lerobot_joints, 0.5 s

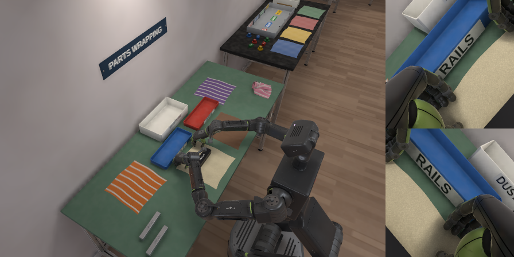R joints 63 26 -61 80 45 -67 30, 624 -103 16, 3 1 -100, 95 30 4, 31, tips 15 23 125, 21 70 125, 4 70 126, -13 71 122, -28 72 109. L joints 68 24 -68 79 47 -65 35, 623 77 15, 3 -1 -100, -95 31 -3, 31, tips 14 -24 124, 21 -70 125, 4 -70 125, -12 -71 122, -27 -72 109. Torso joints 343. Base. Camera 30 890 1407, 37 -58 -73, -85 -53 -1
{"right_j1.pos": 63.4, "right_j2.pos": 26.2, "right_j3.pos": -60.5, "right_j4.pos": 80.5, "right_j5.pos": 44.7, "right_j6.pos": -66.8, "right_j7.pos": 29.6, "right_grip.pos": 33, "right_thumb_x.pos": 14.6, "right_thumb_y.pos": 23.5, "right_thumb_z.pos": 124.6, "right_index_x.pos": 21.2, "right_index_y.pos": 69.7, "right_index_z.pos": 125.1, "right_middle_x.pos": 3.8, "right_middle_y.pos": 70.2, "right_middle_z.pos": 125.6, "right_ring_x.pos": -12.6, "right_ring_y.pos": 70.7, "right_ring_z.pos": 121.6, "right_little_x.pos": -28.0, "right_little_y.pos": 72.2, "right_little_z.pos": 109.3, "left_j1.pos": 67.9, "left_j2.pos": 24.4, "left_j3.pos": -68.0, "left_j4.pos": 79.0, "left_j5.pos": 46.6, "left_j6.pos": -65.0, "left_j7.pos": 34.8, "left_grip.pos": 32, "left_thumb_x.pos": 14.3, "left_thumb_y.pos": -23.7, "left_thumb_z.pos": 123.9, "left_index_x.pos": 21.2, "left_index_y.pos": -69.7, "left_index_z.pos": 125.2, "left_middle_x.pos": 4.1, "left_middle_y.pos": -69.9, "left_middle_z.pos": 125.4, "left_ring_x.pos": -12.3, "left_ring_y.pos": -70.6, "left_ring_z.pos": 121.8, "left_little_x.pos": -27.4, "left_little_y.pos": -72.3, "left_little_z.pos": 109.4, "t1.pos": 343.0, "forward.pos": 0.0, "left.pos": 0.0, "turn_left.pos": 0.0}

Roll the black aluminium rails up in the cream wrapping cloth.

{"right_j1.pos": 64.2, "right_j2.pos": 25.2, "right_j3.pos": -60.7, "right_j4.pos": 77.9, "right_j5.pos": 46.5, "right_j6.pos": -68.2, "right_j7.pos": 28.1, "right_grip.pos": 33, "right_thumb_x.pos": 15.3, "right_thumb_y.pos": 23.4, "right_thumb_z.pos": 124.0, "right_index_x.pos": 21.1, "right_index_y.pos": 69.4, "right_index_z.pos": 125.2, "right_middle_x.pos": 3.8, "right_middle_y.pos": 70.4, "right_middle_z.pos": 125.8, "right_ring_x.pos": -12.6, "right_ring_y.pos": 70.6, "right_ring_z.pos": 121.6, "right_little_x.pos": -27.9, "right_little_y.pos": 72.0, "right_little_z.pos": 109.3, "left_j1.pos": 68.6, "left_j2.pos": 23.1, "left_j3.pos": -68.2, "left_j4.pos": 76.4, "left_j5.pos": 48.6, "left_j6.pos": -66.3, "left_j7.pos": 33.0, "left_grip.pos": 33, "left_thumb_x.pos": 16.2, "left_thumb_y.pos": -23.1, "left_thumb_z.pos": 124.2, "left_index_x.pos": 21.1, "left_index_y.pos": -69.9, "left_index_z.pos": 125.3, "left_middle_x.pos": 4.1, "left_middle_y.pos": -69.6, "left_middle_z.pos": 125.2, "left_ring_x.pos": -12.3, "left_ring_y.pos": -71.4, "left_ring_z.pos": 121.8, "left_little_x.pos": -27.3, "left_little_y.pos": -72.2, "left_little_z.pos": 109.4, "t1.pos": 342.7, "forward.pos": 0.2, "left.pos": 0.2, "turn_left.pos": 0.0}
